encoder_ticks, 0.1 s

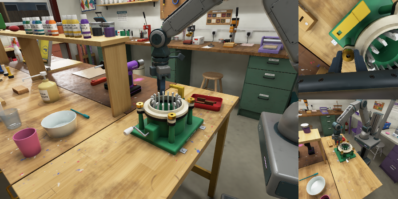R joints 4 29 3 98 -1 54 -40, 579 -20 999, 0 0 -100, -63 77 0, 26. Torso joints 532. Camera 316 643 1312, 39 -80 -44, -91 -42 -4
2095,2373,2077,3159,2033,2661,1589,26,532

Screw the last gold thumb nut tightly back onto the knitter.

2033,2373,1994,3160,2081,2660,1916,0,532
